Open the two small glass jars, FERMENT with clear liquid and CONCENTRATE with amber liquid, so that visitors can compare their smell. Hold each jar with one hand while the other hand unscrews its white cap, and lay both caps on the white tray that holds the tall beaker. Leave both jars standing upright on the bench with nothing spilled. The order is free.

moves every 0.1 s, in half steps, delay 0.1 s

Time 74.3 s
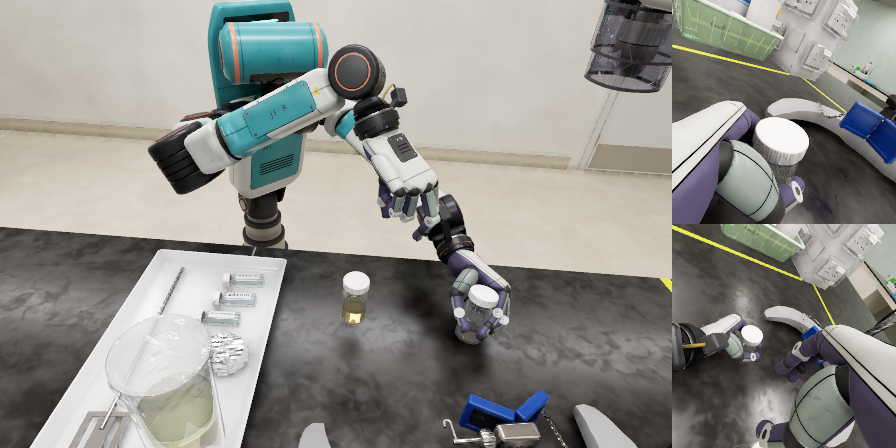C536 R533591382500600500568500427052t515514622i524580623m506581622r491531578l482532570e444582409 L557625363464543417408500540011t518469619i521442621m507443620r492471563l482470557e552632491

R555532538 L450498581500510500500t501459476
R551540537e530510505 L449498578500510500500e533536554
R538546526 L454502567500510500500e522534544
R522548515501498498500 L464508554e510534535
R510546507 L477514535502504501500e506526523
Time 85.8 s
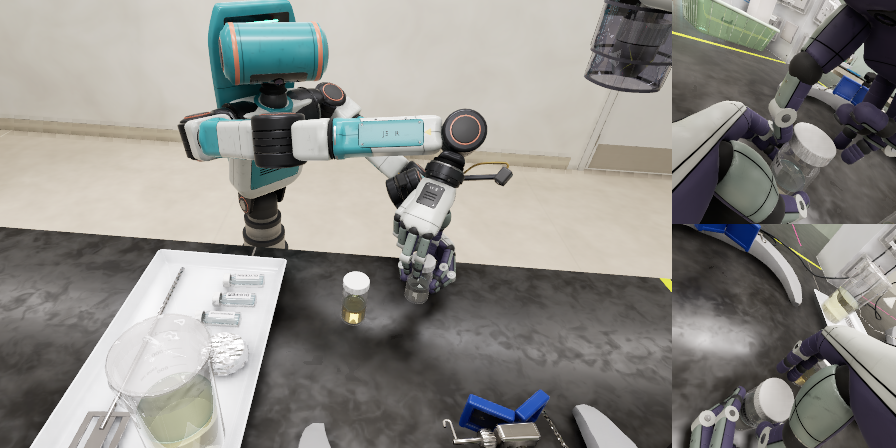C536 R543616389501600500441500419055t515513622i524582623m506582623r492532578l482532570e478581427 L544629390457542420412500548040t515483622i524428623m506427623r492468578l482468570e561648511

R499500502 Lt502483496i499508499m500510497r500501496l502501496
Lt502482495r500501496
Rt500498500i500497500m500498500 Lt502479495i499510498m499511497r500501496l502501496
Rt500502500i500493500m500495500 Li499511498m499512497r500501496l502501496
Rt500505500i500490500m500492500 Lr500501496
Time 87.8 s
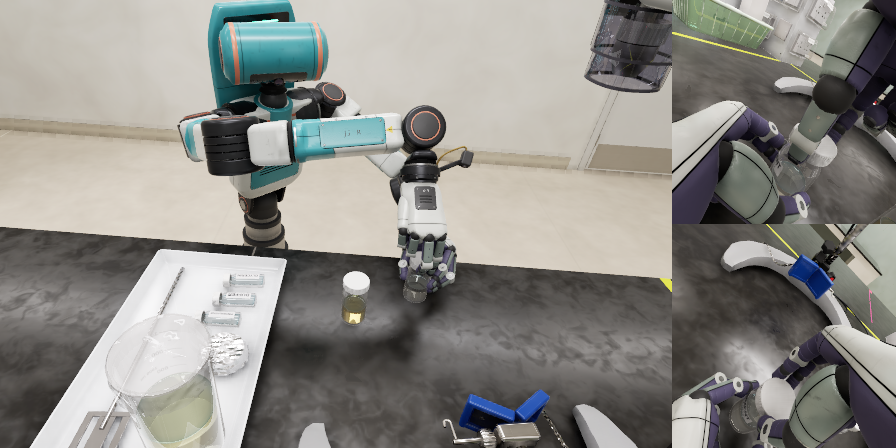C536 R543616389500600500513500401036t516518622i524569623m506568623r492529569l483530559e459579416 L544629390453542422414501552036t516482622i524430623m506431623r492472564l483469556e562647511

R502500501503402499500 L502500501500506500500
R499498502500402500500t499520495r500500496l500501499 L500498500500506500500t500480496
R499498502500404500500 L502498501500506500500
R500498500503404499500e476536484 L502498501499506502500
R500498500503404499500 L502498501500506500500
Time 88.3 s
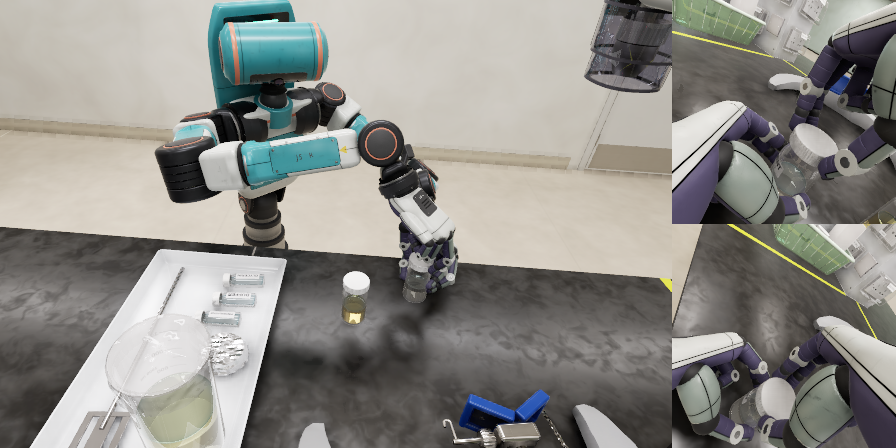C536 R543616389499600500586501449036t516518622i524569623m506569623r492528565l483531557e443586408 L544629390449542425417501556036t515483622i524431623m506431623r492472564l483469556e563646512

R500498500501402498500 L502498501500506500500
R499498502500402500500 L502498501500506500500
R499500502500404500500 L502500501500506500500
R499500502502406501500 L501500503500506500500
R499498502502422501500 L501498503500506500500
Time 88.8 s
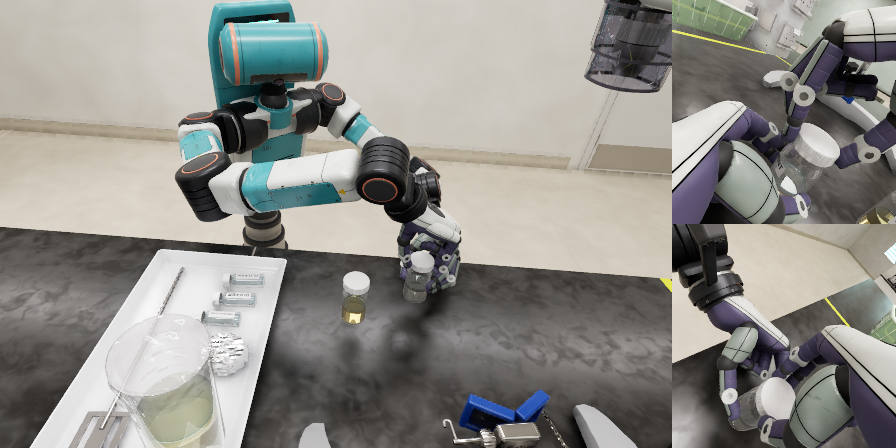C536 R543616389500600500593500536036t516519622i524569623m506569623r492529565l483531557e450595408 L544629389445542428420500561036t516483622i524431623m506431623r492472564l483469556e565645513

R499500502499444502500 Lt499478494
R497500501497470501500
hold
Lt500480495
L499500502
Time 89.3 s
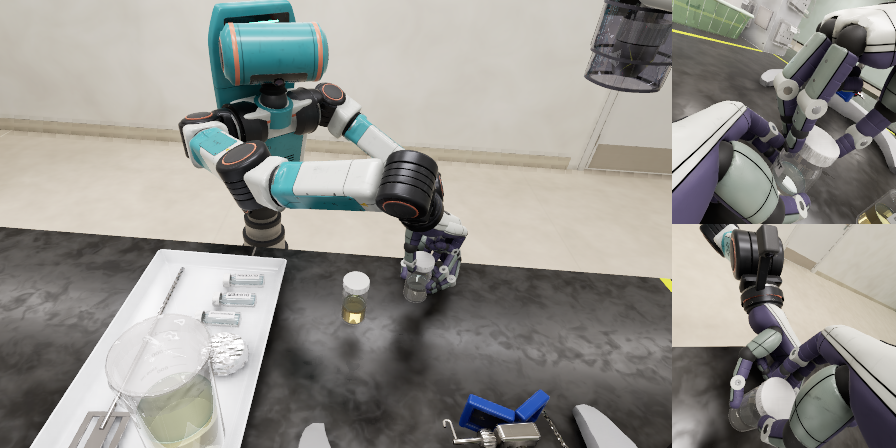C536 R543616390500600501575499567036t516519622i524569623m506569623r492529565l483531557e466593415 L544629390444542429422500562036t515482622i524431623m506431623r492472564l483469556e565644513

Rt499515497i499491499m500493498l501500500
Rt500505499i500497499m500497499r500500499l501500500
Rt500499500i500501500m500501500r500500501l500500501
Rr500500501l500500501 Lt499479495
Rt500499500r499500500
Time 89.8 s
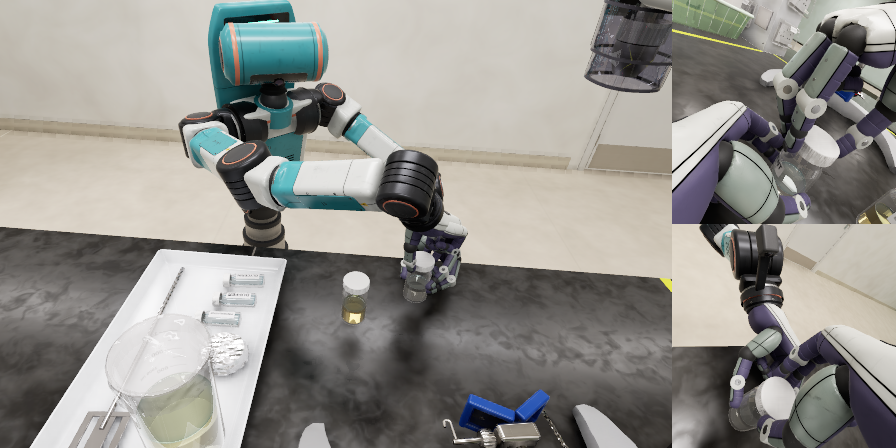C536 R543616390500600501575500566038t516518622i525571623m506571623r492528565l483530557e466592415 L544629390444542429422500562036t515482622i524431623m506431623r492472564l483469556e565644513

Rt500499500i499500500m500500499r500500499
Rt500497500i499502500m500502500
Rt499494500i499508500m500509500r500500503l500500502
R500498500t499493500i499512499m500513500r500500505l500500505
Rt499496500m500510500r499502509l500500507
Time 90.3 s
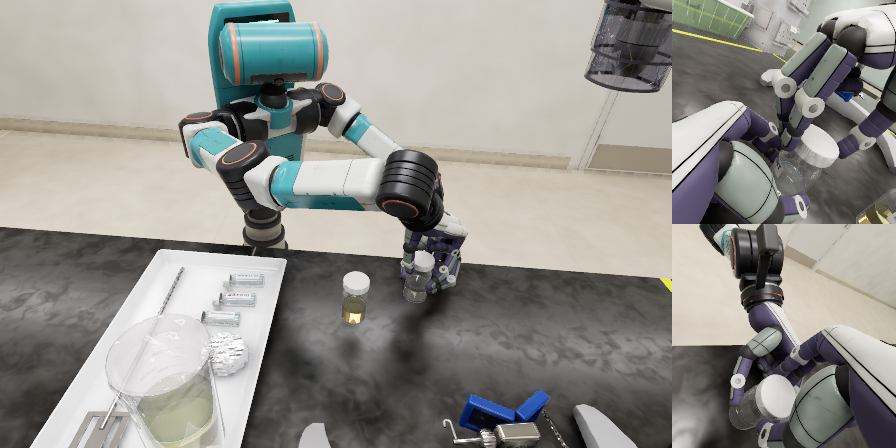C536 R543616389499600500575500566048t516514622i524577624m507576623r492528567l483530558e466592415 L544629390444542429422500562036t515482622i524431623m506431623r492472564l483469556e565644513

Rt500499500i500504500m500504500l500501509
Rt500502500i500499500m500499500l500501505
Rr500501503l500502505
Rr500501503l500502504
R500498500500504500500l500501502
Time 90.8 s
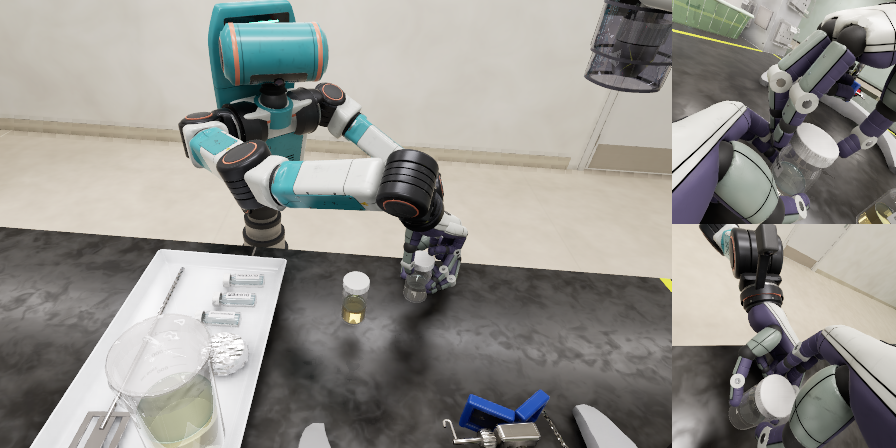C536 R543616390499600500575500566055t515512622i523582623m507582623r492531576l482532567e466592415 L544629390444542429422500562036t515482622i524431623m506431623r492472564l483469556e565644513

R500498500500520500500l500501502e466502481
R500498500500542500500 L500498500500498500500
R498498499500566500500 L498498499500496500500
R498500499501586498500l500500501 L497498501500494500500
R500498500501596498500e419486477 L497498501498494499500
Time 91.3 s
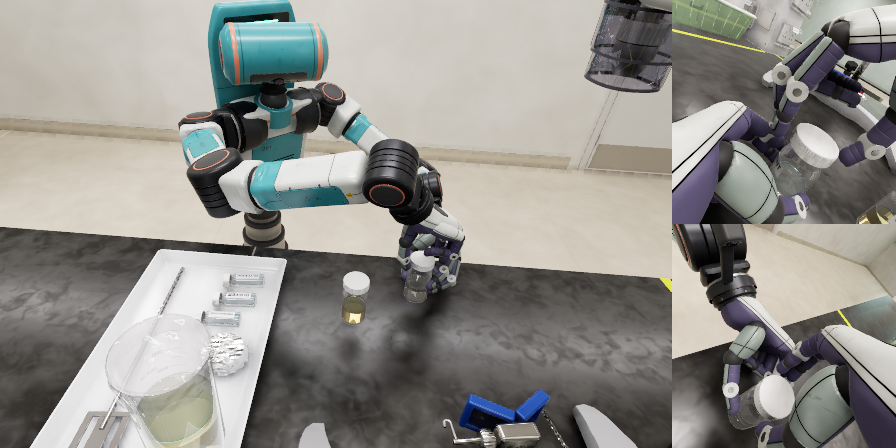C536 R543616389499600500597501524054t515513622i523582623m507582623r492531578l482533570e450594408 L544629390446542428420500560036t514482622i524431623m506431623r492472564l483469556e565645513

R499498502501596498500 L497498501498494499500
R501498503501596498500 L499500502500494500500t502480495
R500498500501596498500e489456509 L497500501500494500500
R500496500501598498500 L497500501500496500500
R499496502502598501500 L499498502500494500500t501479495
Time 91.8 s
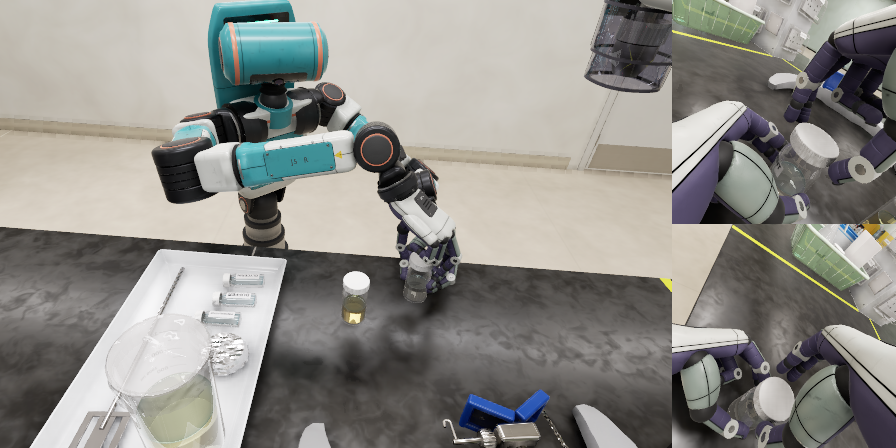C536 R543616389500600500578500438054t515513622i523582623m507582623r492531578l482532570e443584408 L544629390449542425417500556036t515482622i524431623m506431623r492472564l483469556e563646512

R498498499502598501500 L500498500500494500500
R498498499500598500500 L498500499500494500500
R497498501500596500500e576474538 L497500501500494500500
R497500501500596500500 L499498502500494500500
R497498501500598500500 L499498502500494500500
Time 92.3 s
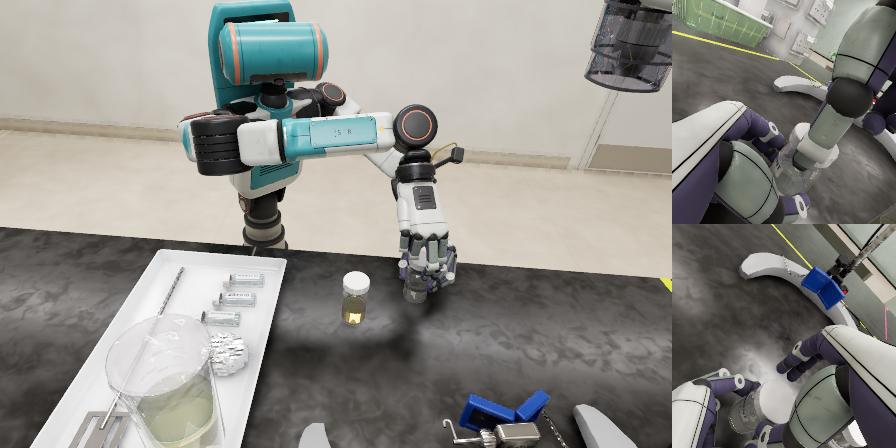C536 R543616388501600500508500400054t515513622i523582623m507582623r492531578l482532570e456578415 L544629390453542422414500551036t515482622i524431623m506431623r492472564l483469556e562647511

R499500504499594502500 L497500501500494500500
R499498504501576503500
R499498504502556501500e560508544 L499498502500498500500
R497500503500530500500
hold
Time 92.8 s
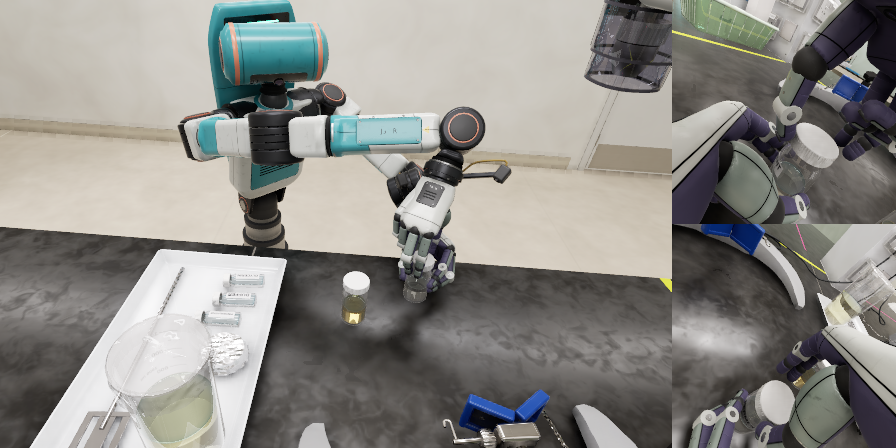C536 R543615389501600500441500419055t515513622i523582623m507582623r492531578l482532570e476579427 L544629390456542421412500548036t515482622i524431623m506431623r492472564l483469556e561648511

hold
R500500500
hold
R499500502t500502500i500498500m500498500
R496498505t500505500i500494500m500494500
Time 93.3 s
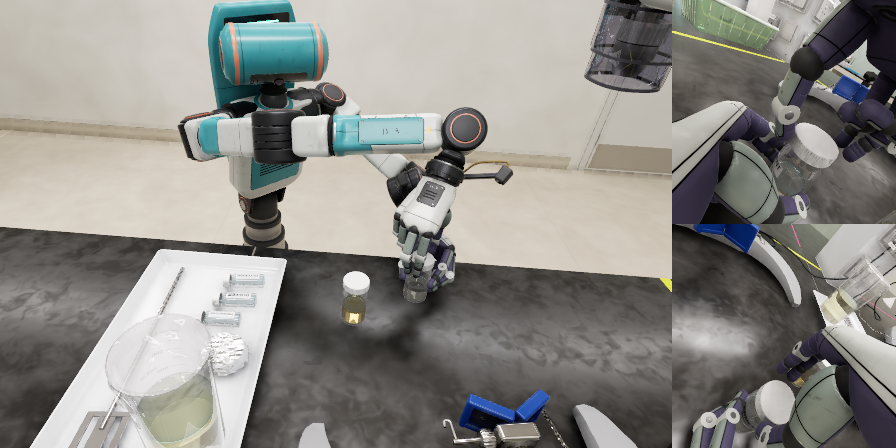C536 R542615389500600499441500419054t515513622i523582623m506582623r492531578l482532570e478579428 L544629390456542421412500548036t515482622i524431623m506431623r492472564l483469556e561648511

R494498506t500509500i500491500m500491500
Rt500511500i500489500m500489500e494490500
R499500502500498500500t500497500i500495500m500494500
R499498502500480500500m500495500
R500498500500458500500t500504499i500498500m500498499r500500498e453480475 L500500500498502499500
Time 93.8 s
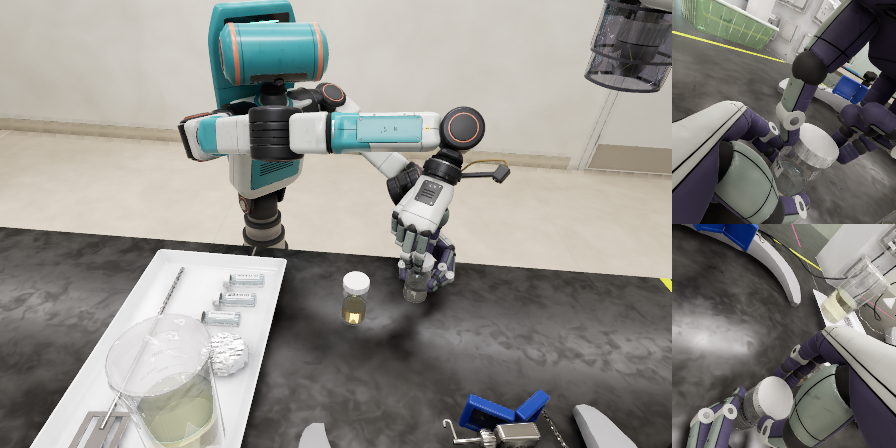C536 R542615390500600499443500418040t516517623i523572623m506571623r492531578l482532570e476578428 L544629390456542421412500548036t515482622i524431623m506431623r492472564l483469556e561648511

R499498497500434500500t500513497i500494499m500495498r500499496l501499497 L498500499498504499500
R501498498502414501500t501520496i499491499m499492497l501499496 L500498500500506500500
R501498498502404501500t500514497i499492499m500494498r500499496l502499496 L498498499500506500500
R502498501501404498500t500514497i499491499m500493498r500499496l502499496 L498498499500506500500
R501498503501404498500t500515496i499491498r500499496l501500496 L500500500500506500500
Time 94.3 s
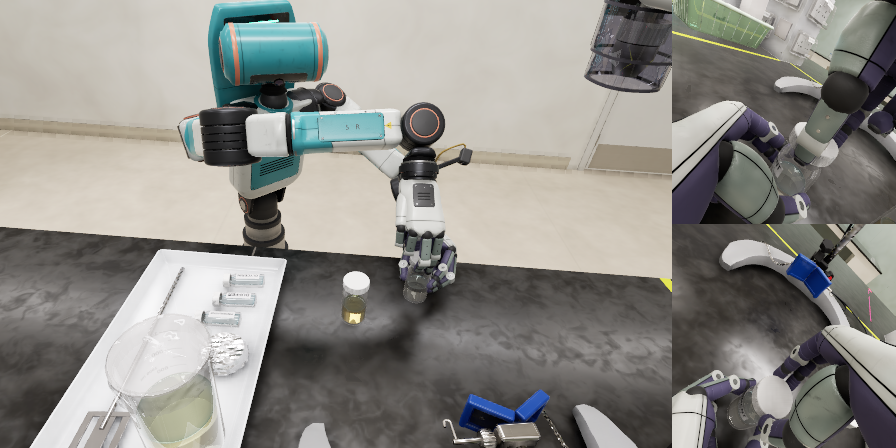C536 R542615389500600500521500402036t516519622i523571623m506569622r492530574l483531565e454576415 L544629390453542423415500552036t515482622i524431623m506431623r492472564l483469556e562647511

R501498503500404500500t500509498i500494499m500496499r500499496l501499496 L500500500500506500500
R501500503500404500500t500511497i499493498m500495498r500499496l501499496e442532472 L500500500500506500500
R501500503502404501500t500513497i499492498m500494498r500499496l501500496 L502500501500506500500
R501500503502404501500t500515496i499491498m500493497r500499496l500500497 L503500499500506500500
R502500501500404500500m500493498r500499496 L503500499500506500500
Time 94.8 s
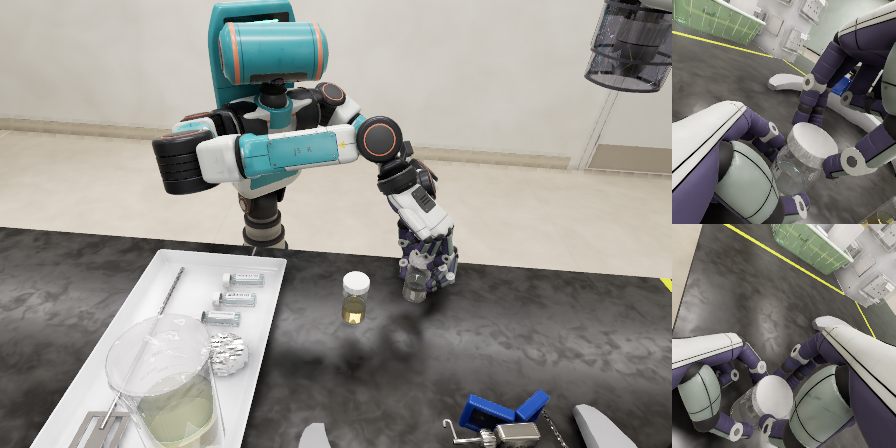C536 R543615390500600500586501449036t516519621i523572623m506569622r492529569l484530559e442583408 L544629390449542425417501556036t515483622i524432623m506431623r492472564l483469556e563646512

R501498503500402500500r500500496l500500498 L502500501500506500500
R499498502502402501500r500500496e538528506 L502500501500506500500
R499498504502402501500
R499498504500406500500 L503500499500504500500
R499502504500424500500 L503500499500506500500
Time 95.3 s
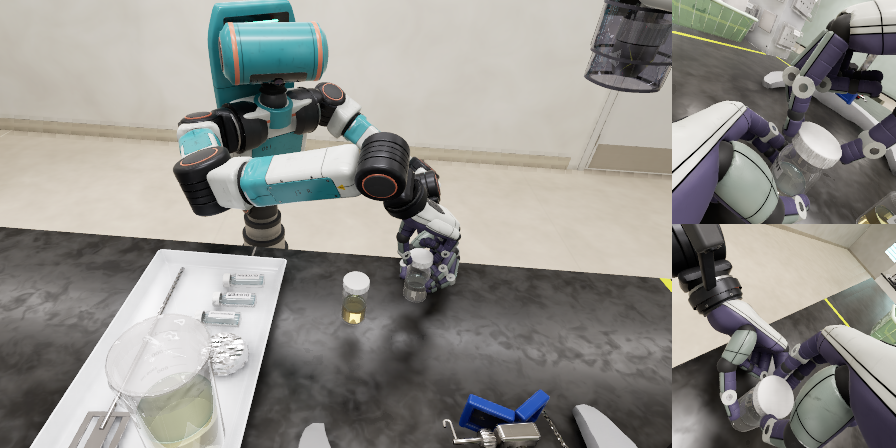C536 R543615390499600501593500536036t514520621i524571623m506569622r492528565l483530556e450592408 L544629390446542427420501560036t514483622i524432623m506431623r492472564l483469556e564645513

R499500502500444500500t503514497r500501498 Lt503479495i499507499
R497496501498470499500
R499490502
R496486499
R498484499t504518496i499487498m499489497 L500500500
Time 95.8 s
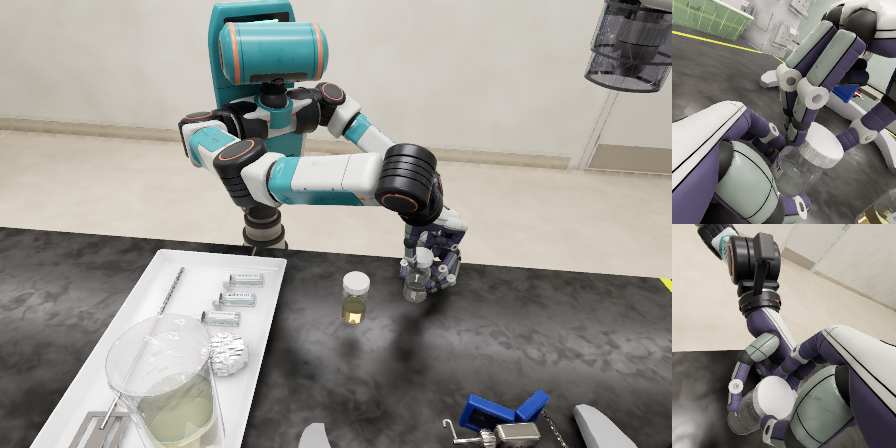C536 R543614390500600501575499566036t514519621i524571622m506569622r492529564l483531556e465591415 L544629390444542429422501562036t514483622i524432623m506432623r492472564l483469556e565645513

R500488500t503515497i499489499m500491498 Lt502477494m500509497
Rt502512498i499491499m500493498
Rt502513498
hold
R498496499t501514497m500495498 Lt501479495i499509498
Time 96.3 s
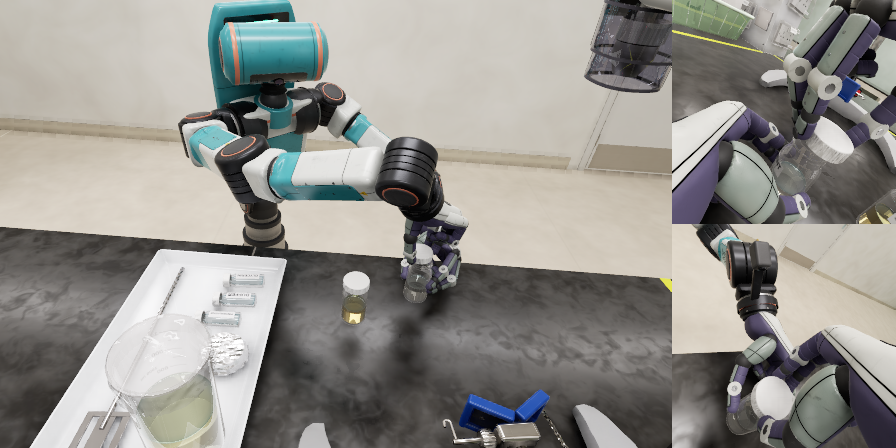C536 R543612390500600501575500566036t516518622i524570623m506567622r492529564l483531556e466590416 L544629390444542429422501562036t516482622i524431623m507431623r492472564l483469556e565645513

R487482500500498500500
R471468499500496500500
R444470497500494500500
R420480494500494500500e414504461 L500498500
R402494493500494500500t501516497e396512457 L501492496500498500500e503490497
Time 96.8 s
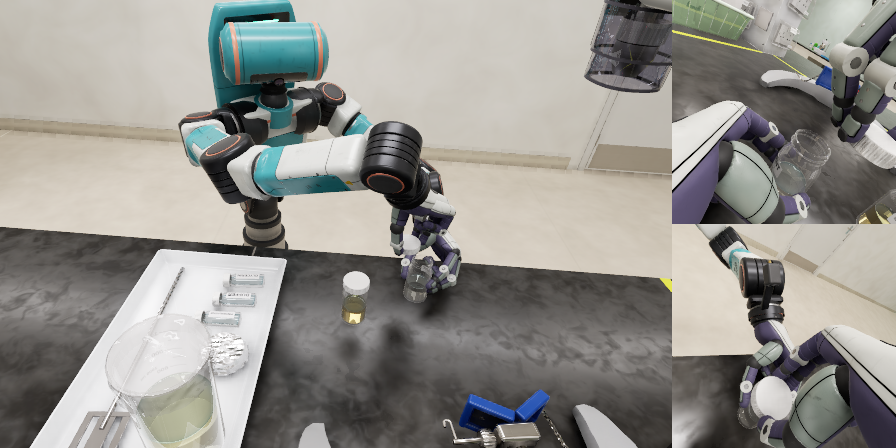C536 R532606390500600500573500569036t516518622i524570623m507568622r492529564l483531556e455589411 L544629390444542429422501562036t515482622i524431623m507431623r492472564l483469556e565645513

R395500495500492500500t501518496i499491498m499494498e392518464 L504484493500494500500
R393504494502492501500t502520495i499490498m499493498 L511484485500492500500
R393506494502492501500t502520495i498489498m500492498 L517488474500492500500
R395506495500492500500m500492498 L523492465500490500500
R395506495500492500500 L527496460500488500500
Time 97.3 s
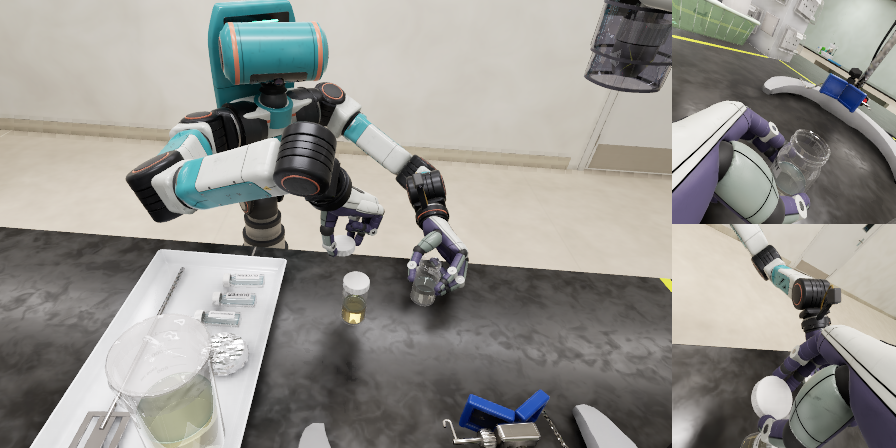C536 R506607388500600500568500573035t516519622i524570623m506568622r492529564l483531556e432593404 L548626385448542426418500557036t515482622i524431623m507431623r492472564l483469556e564642510

R395506493502494501500 L531498455500488500500
R394510492501494503500e415510505 L531498453500486500500
R395512495501494503500 L531498453500486500500e479478460
R395512495500492500500 L531498453500486500500e476472461
R395510495500492500500 L531496453500486500500e474472461
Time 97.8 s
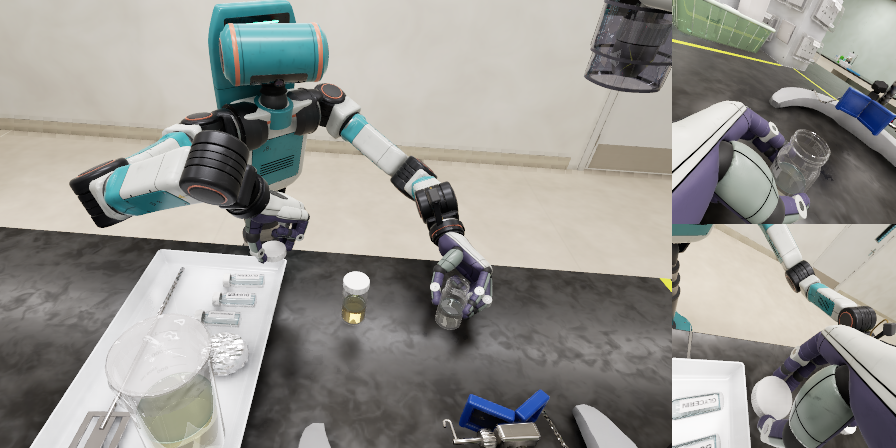C536 R477610386500600500564500577035t516519622i523570623m506567623r492529564l483531556e408597405 L557626372457542420412500547036t515482622i524431623m507431623r492472564l483469556e558638500

R395514493502494501500 L529500454500486500500e473476460
R398516491502494501500 L527500460500488500500
R401520495499492502500 L523498467500490500500
R421540497499492502500t501517496i499489498m500493498 L518500474500492500500
R446558498500494500500t501519495m500492497 L513506479500494500500
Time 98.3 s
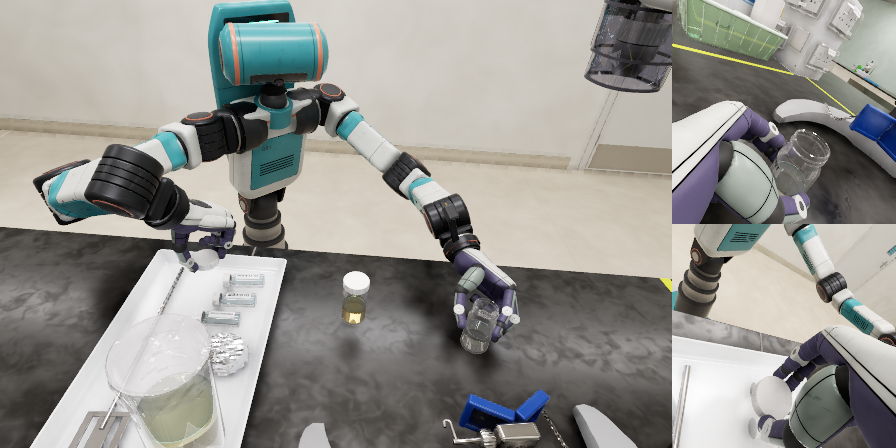C536 R449615384500600499558500581035t516519622i523570623m506567623r492529564l483531556e388602410 L564627360465543416408499538036t515482622i524431623m507431623r492472564l483469556e551631489

R471558499502496501500t501517496i499490498m500494498 L508510488498496499500
R489544501500496500500t501513497i499492498m500495498 L503510497
R500522500 L502508501
R502506501
hold
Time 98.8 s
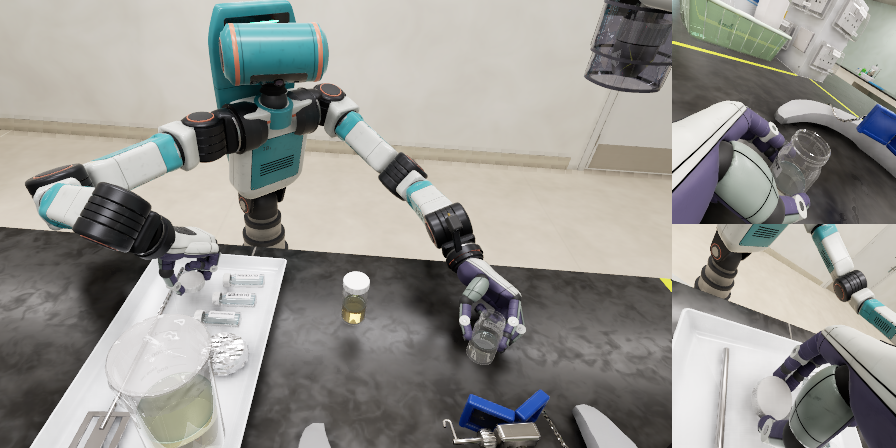C536 R444627384500600500555500583036t516518622i523570623m506568622r492529564l483531556e380606414 L566629358467542415407500536036t515482622i524431623m507431623r492472564l483469556e548630487

hold
hold
hold
hold
L500500500
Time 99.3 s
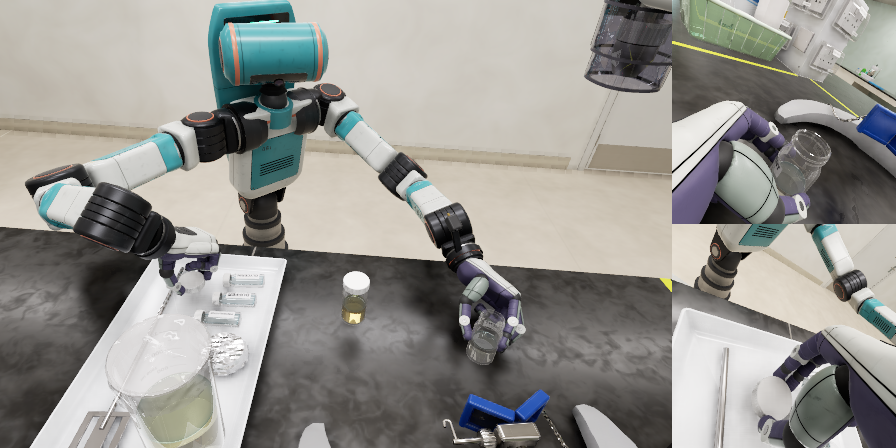C536 R444627384500600500556500583036t516518622i523570623m506568622r492529564l483531556e380606414 L566629358467542415407500536036t515482622i524431623m507431623r492472564l483469556e548630487

hold
hold
hold
R499502502 L499500502t501489498i499504499m500505498r500500499
R502506501 Lt499500500i499500500m499500500r500500501l501500500
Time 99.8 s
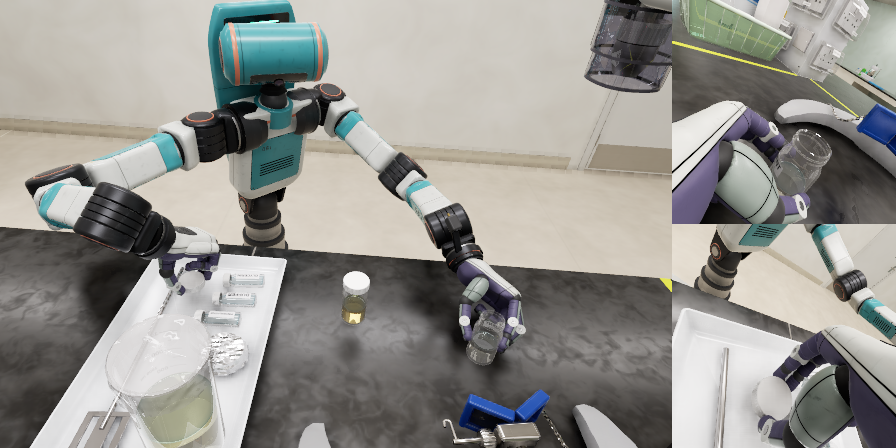C536 R444627384500600500555500583036t516518622i523570623m506568622r492529564l483531556e380606414 L566629358467542415407500536036t515482622i524431623m507431623r492472564l483469556e548630487

R504508501 Lt500501500i500499500m500499500r499500500l499500500
R506508502 Lt500501500r500500499l499500500
R505508504 Li500499500m500499500r500500499l501500500
R505510504 Lt500501500i500499500m500499500l501500500
R504510501 Lt500504500i500495500m500495500r500500501l501500501
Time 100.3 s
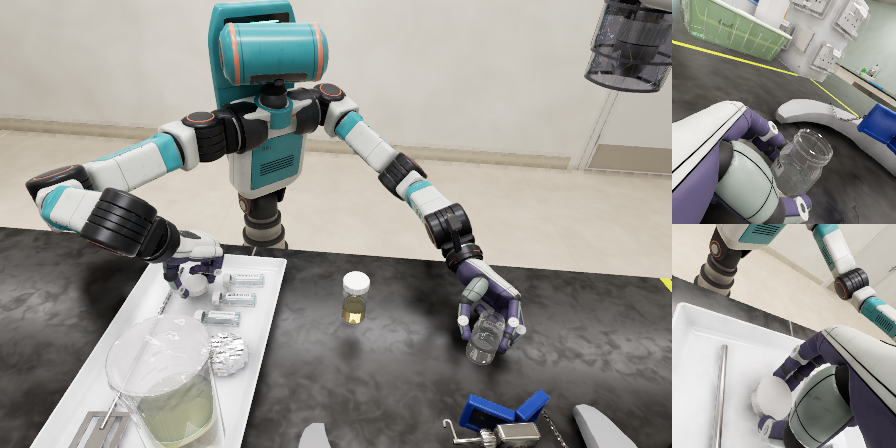C536 R446630384500600500555500583036t516518622i523570623m506568622r492529564l483531556e380607414 L566629358467542415407500536041t515484622i524429623m506428623r492472564l483470556e548630487

R502508501 Lt500508500i500490500m500490500r500500503l500500506
R499508502 Lt500509500i500487500m500487500r499498509l500501508
R497510501 Li500489500m500489500r499499507l499499507
R500510500 Lt500503500i500493500l500499505
R500510500 Lt500499500r500499503l500499503
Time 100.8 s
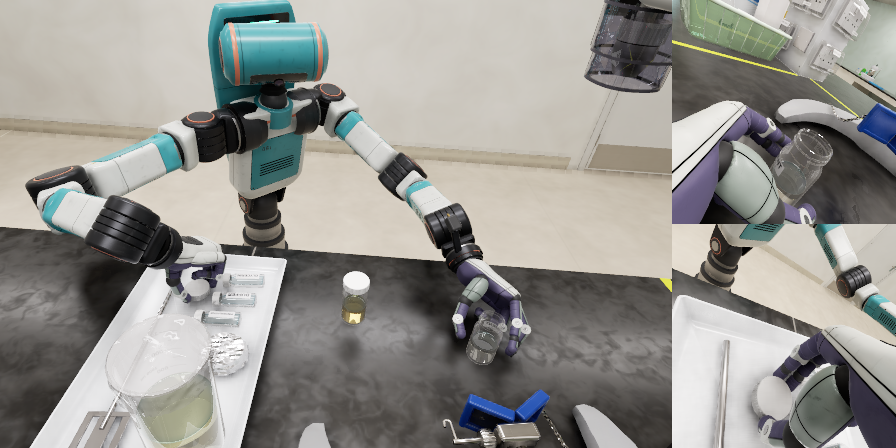C536 R446632384500600500556500583036t516518622i523570623m506568622r492529564l483531556e380607414 L566629358467542415407500536064t515493622i524415623m507415623r491471572l482470563e548630487

R499508502 Lr500499503
R499508502 Lm500499500r500499503l500499502
R500508500 Lr500499503l500499502
R500498500t501516497i499491499 Lr500499503l500499505
Rt501517497m500494499 Lr500499502
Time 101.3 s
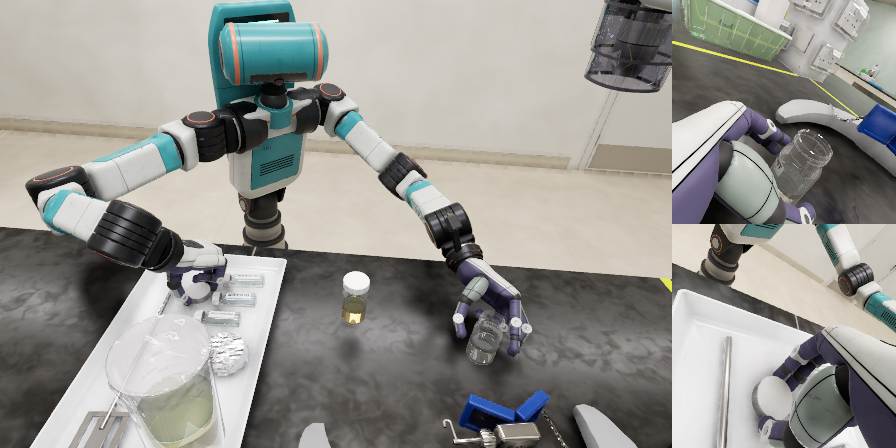C536 R446634384500600499556500583036t516518621i523570623m506568622r492529564l483531556e380608414 L566629358467542415407500536064t515492622i524413623m507413623r491469577l482468567e548630487

Ri499490499
Ri499490498m500493498
hold
hold
Rt501512498i499493499m500495499 L508496521t500502500i500498500m500497500
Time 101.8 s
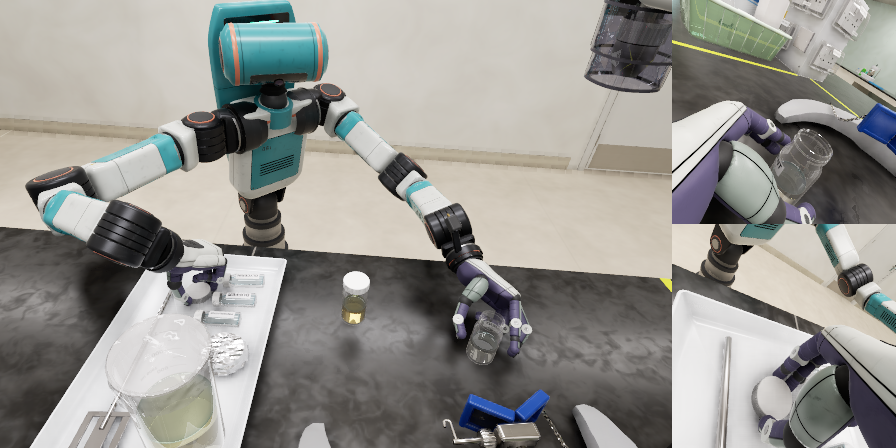C536 R446634384500600500556500583036t515518622i524570623m506568623r492529564l483531556e380608414 L566629358467542415407500536064t515492622i524413623m507413623r491468579l482468570e548630487

R500498500t500504500i500498500m500499500r500500499 L516492545t500506500i500494499m500494500
Rt500499500i500501500m500501500r500501500 L527486567t500507500i500494499m500493500
Rr499500500 L526482579500502500500t500505500
Ri500501500m500501500r499500500 L492484579500508500500m500498500e550526568
R499494502t500499500i500501500m500501500r500500499 L452488569500514500500
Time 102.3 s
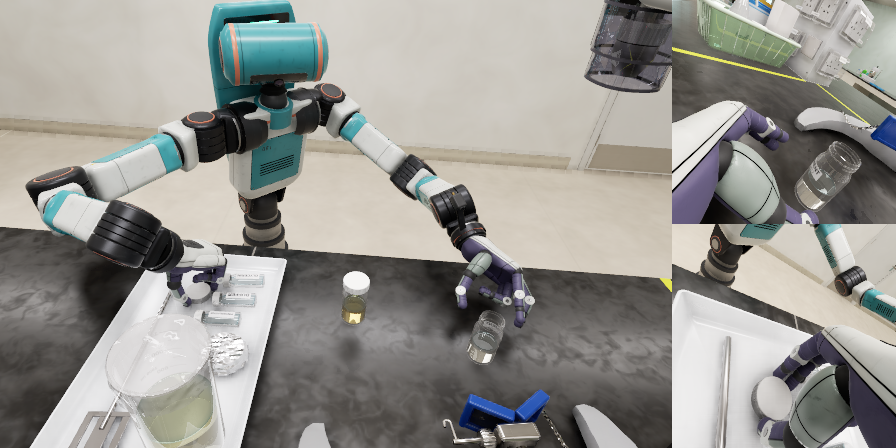C536 R446634384500600500556500583039t515516622i524572623m506569623r492529565l483531556e380608414 L570626373467542415407500536077t515499622i524407622m507406623r491468579l482468570e558636498

R497478501t500497500i500504500m500504500r500500499 L419494546500520500500
R502456501t500493500i500509500m500510500r500500503l500501504 L401500528500522500500
R513434498t500495500m500510500r500499506l500500505 L395502520500522500500e496516505
R525422493500504500500t500498500r499501510l499501510 L396502518500522500500e496512501
R532434491499524502500t500502500l500500505 L402502518502520501500e492510498
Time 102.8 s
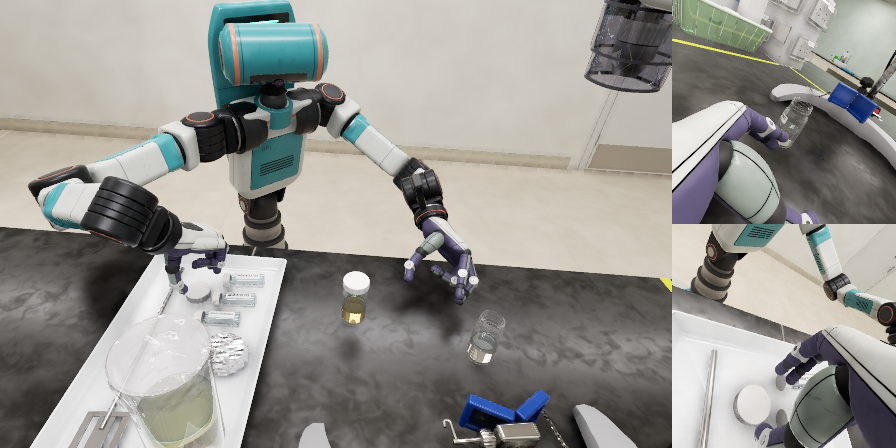C536 R449620384500600500557500582054t515511622i524580623m506580623r492529571l483531562e385605411 L543626384451542424416501554077t515499622i524407622m507406623r491468579l482468570e561643507

R536454490499546502500t500503500r499502505l500500506 L409502516502518501500e491510495
R541466490500556500500t500503500r500502504l500501506 L427498513500516500500
R548470488501556498500l500501502 L449502509500512500500
R555474486501556498500l500501503 L475500505
R557476484500556500500l500501502
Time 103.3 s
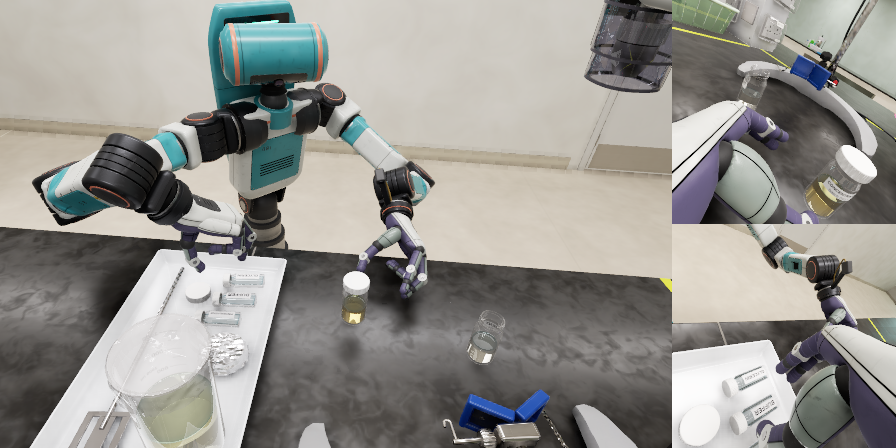C536 R459611380500600500586500551052t515514622i524581623m506580623r492531578l482532568e387602411 L526626387443543430423500564077t515499622i524407622m507406623r491468579l482468570e560645505

R557478484500556500500
R559478485498556499500e509482497
R557478486498556499500
R557478486499556497500
R559480485501556498500
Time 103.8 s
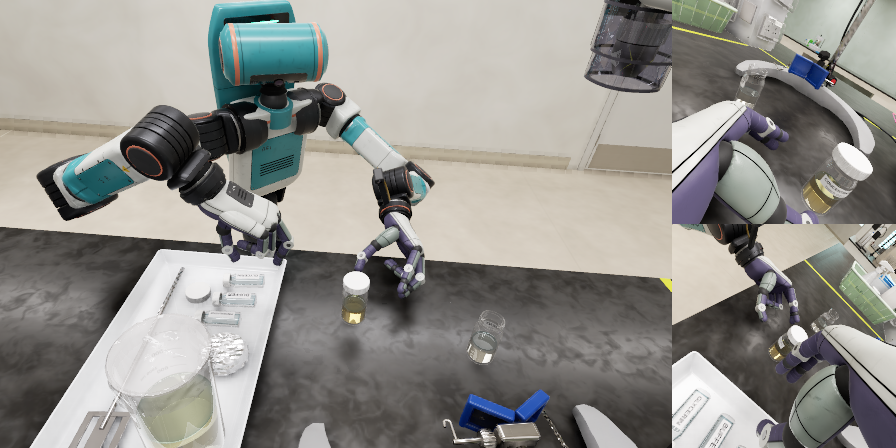C536 R475605376499600500600501500051t515515622i524581623m506580623r492532578l482532570e391598409 L526626387442542430423500564077t515499622i524407622m507406623r491468579l482468570e559645505

R559478485500556500500
R559476487498556499500
R557478486498556499500
R557478484500556500500
R557478484501556498500e556468494
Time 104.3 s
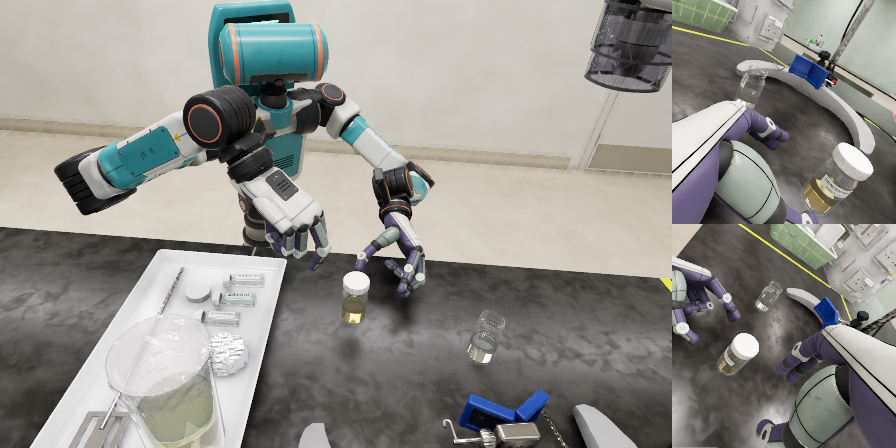C536 R491600372500600500586501449051t515515622i524581623m506580623r492532578l482532570e402593407 L526626387442542430423500564077t515499622i524407622m507406623r491468579l482468570e559645505

R555480486499554497500e555466498
R548480488498548499500
R538486491500538500500
R527488494500526500500
R511494497500514500500
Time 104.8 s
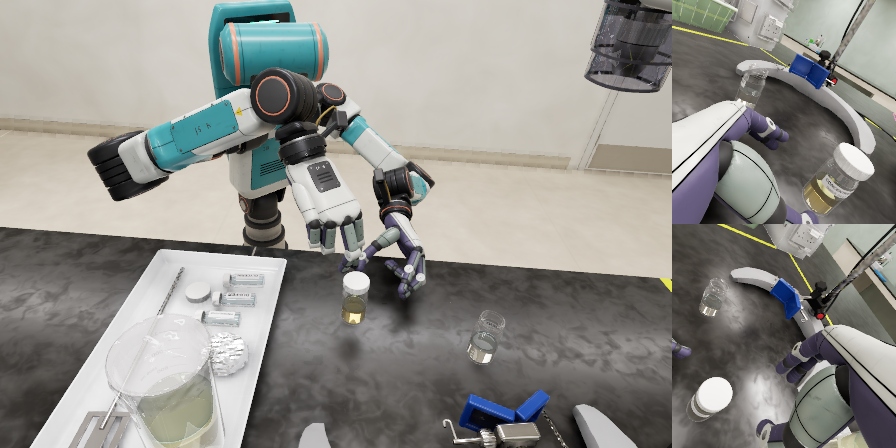C536 R505595368500600501556500417051t515515622i524581623m506580623r492532578l482532570e418585406 L526626387442542430423500564077t515499622i524407622m507406623r491468579l482468570e559645505

hold
hold
R499498502
R501498503 L496500499t500498500i500502501m500501500
R503504505 L489502488t500495500i500505501m500504500
R506510508 L478506476
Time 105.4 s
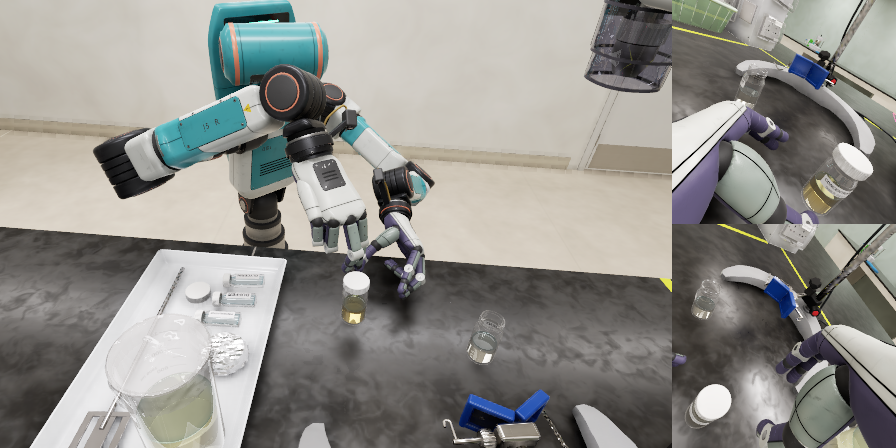C536 R506595368500600500553500415051t515515622i524581623m506580623r492532578l482532570e420584406 L526626387442542430423500564077t515499622i524407622m507406623r491468579l482468570e559645505

R510516509 L467510465t500496500i500505501m500504500
R513518512 L459512456499502502500t500497500m500505500
R516522515 L457510451m500505500e463494457
R517524518 L458506452t500498500i500501500m500505500e464490460
R517524518 L466504462t500498500m500505500e468490467
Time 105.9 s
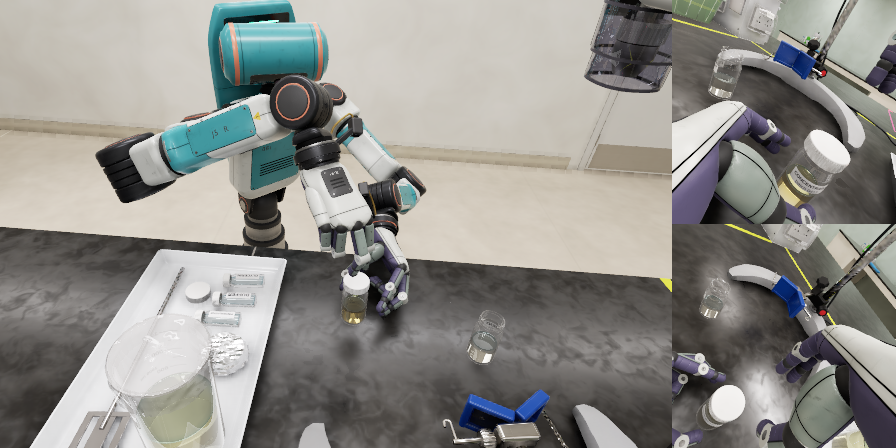C536 R509599371500600500553500415051t515515622i524581623m506580623r492532578l482532570e421586405 L517629377441542431424499565064t515493622i524413623m507413623r491468579l482468570e551645496

R517524518 L475502473t500497500i500501500m500505500
R516522517498498499500 L487500488t500497500i500503500m500505500
R512518514 Lt500496500m500506500
R510514509500500500500 Lm500506500
R508510507 Lt500497500i500502500m500506500
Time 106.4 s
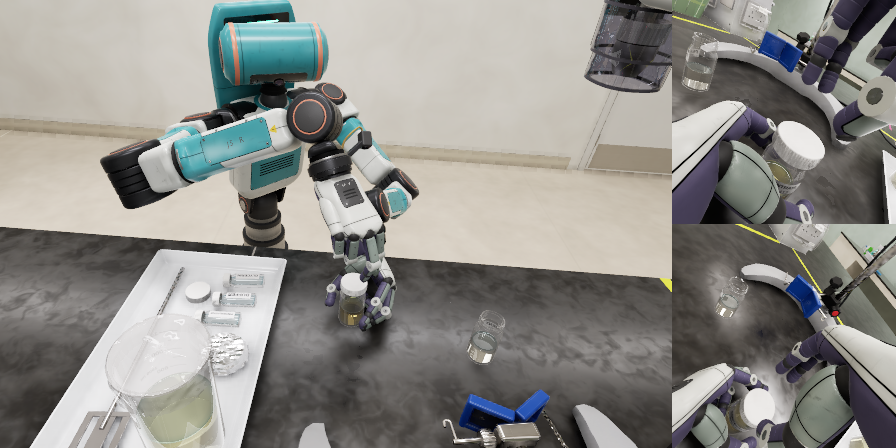C536 R513606375501600500554499416051t515515622i524581623m506580623r492532578l482532570e423588405 L511630371441542431424500565054t515488622i524417623m507421623r491468579l482468570e546643491

R505504506 Lt500497500i500502500m500506500
L500498500t500497500m500506500
R499498502 Lt500497500i500502500m500506500
Lt500497500m500506500
Lt499497500i500502500m500506500
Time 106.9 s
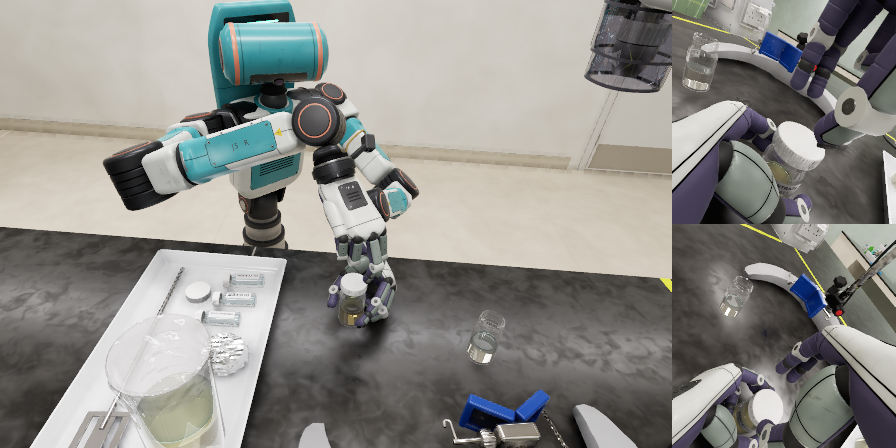C536 R514607376500600500554500416051t515515622i524581623m506580623r492532578l482532570e423589405 L511630370441542431424500564044t516484622i524419623m506431623r491468579l482468570e546643491

Lt499496500m500506500
Lt500496500m500506500
Lt500495500i500501500m500506500
Lt500494500i500502500m500506500
Lt500499499m500501499
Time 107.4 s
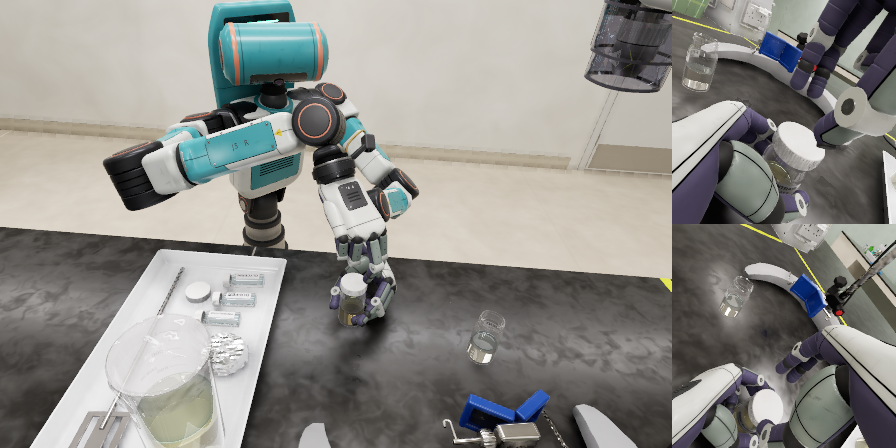C536 R514607376500600500554500416051t515515622i524581623m506580623r492532578l482532570e423589405 L511630370441542431424500564035t515479623i524421623m507438624r491468579l482468570e546643491

hold
Li500503500
Li500506500
Li500508500
Li500508500
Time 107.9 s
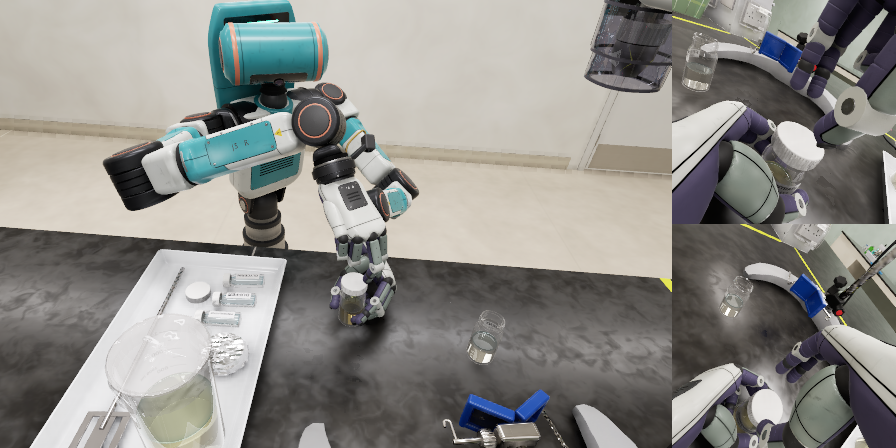C536 R514607376500600500554500416051t515515622i524581623m506580623r492532578l482532570e423589405 L511630370441542431424500564033t515480622i524425623m507438623r491468578l482468570e546643491

Li500508500
Li500508499
Li500508499
Li500506499
Lt501484497i499506499m499507497r500501498l501500500
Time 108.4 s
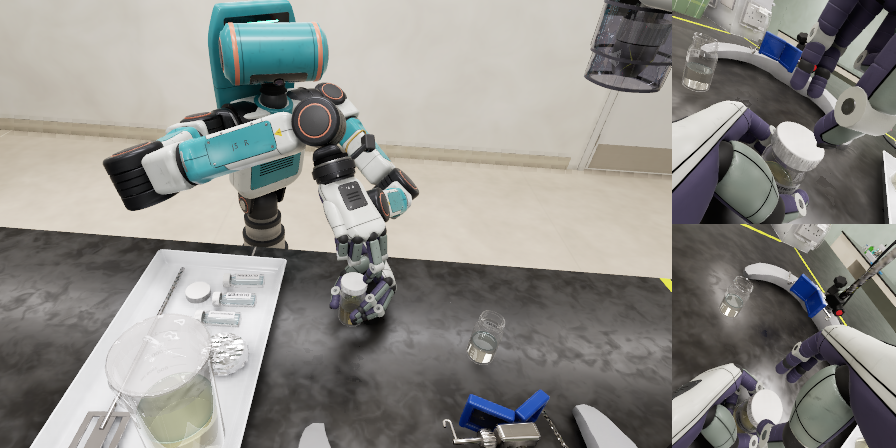C536 R514607376500600500554500416051t515515622i524581623m506580623r492532578l482532570e423589405 L511630370441542431424500564027t515480622i524437623m507438623r491469578l482468570e546643491

Lt504463486i497515495m499517492r500501496l501500497
Lt507449472i496524490m498524486l502501496
Lt506453475i496523491m498521488r500501496l502501496
Lt503462483i499517494m498515492r500501496l502500496
Lt501467486i500516495m498513493r500501496l501501496
